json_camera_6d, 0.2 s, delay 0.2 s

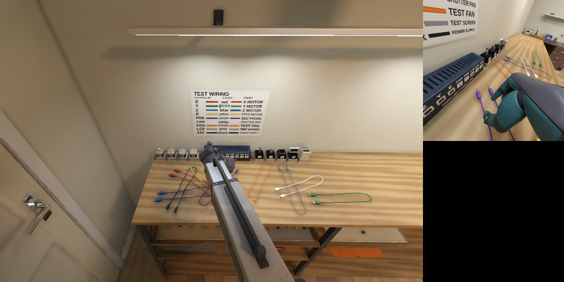R 75 142 1050, -11 45 89, 99 -1 13, 11, tips 15 26 122, 15 69 123, 6 36 87, -8 32 78, -18 32 71. Base. Camera 1704, 0 -77 -64
{"arm": {"position": [0.075, 0.142, 1.050], "rotation": [-0.070, -0.891, 0.448, 0.992, -0.014, 0.126], "gripper": 0.011, "thumb": [0.015, 0.026, 0.122], "index": [0.015, 0.069, 0.123], "middle": [0.006, 0.036, 0.087], "ring": [-0.008, 0.032, 0.078], "little": [-0.018, 0.032, 0.071]}, "base": [0.000, 0.000, 0.000]}

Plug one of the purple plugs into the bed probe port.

{"arm": {"position": [0.106, 0.138, 1.055], "rotation": [0.345, -0.878, 0.333, 0.926, 0.259, -0.275], "gripper": 0.011, "thumb": [0.015, 0.026, 0.122], "index": [0.015, 0.069, 0.123], "middle": [0.006, 0.036, 0.087], "ring": [-0.009, 0.031, 0.077], "little": [-0.018, 0.033, 0.071]}, "base": [0.000, 0.000, 0.000]}
